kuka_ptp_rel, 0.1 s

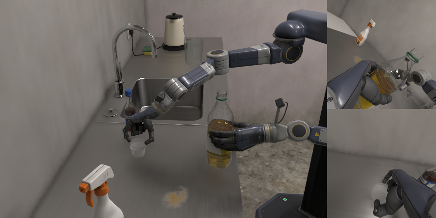R joints 27 84 -86 36 54 -49 87, 795 -319 52, 41 28 -87, 57 -82 1, 35, tips 17 13 114, 15 80 115, 6 45 63, -10 43 56, -22 42 50. L joints 28 61 -80 86 27 -17 117, 604 -90 139, 13 -98 -17, -99 -13 0, 74, tips 16 -4 124, 22 -93 125, 4 -93 125, -12 -92 122, -28 -89 109. Torso joints 556. Camera 1326 551 729, -53 -70 -47, -79 62 -4

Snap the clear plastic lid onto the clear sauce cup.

R: PTP_REL {A1 -0.15, A2 -0.24, A3 0.01, A4 -0.32, A5 -0.11, A6 0.28, A7 -0.05}
R: GRIP(19.9)
L: GRIP(58.9)
